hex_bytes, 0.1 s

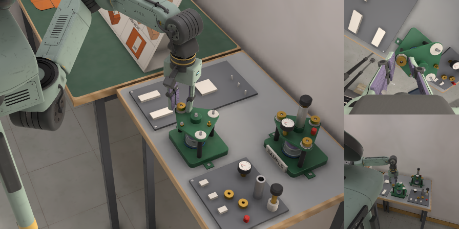R 33 887 968, 0 100 0, 88 0 -47, 33. Base. Camera 1005, 1 69 72, 100 -1 0

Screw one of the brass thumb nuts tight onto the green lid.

8008008007FE7FC55AB8B800800800
